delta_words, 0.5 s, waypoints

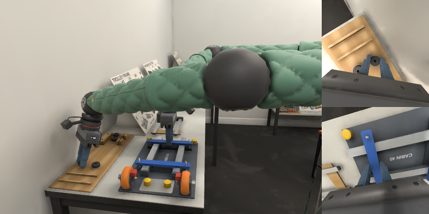R 22 377 795, 0 100 0, -19 0 -98, 26. L -289 396 685, -28 94 -19, -56 0 83, 26. Base. Camera 1218, -1 29 96, 100 3 0

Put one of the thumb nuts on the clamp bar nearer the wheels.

R left 1 up 1 tipaway 0 open 6 L right 10 up 24 near 2 ccw 2 close 26
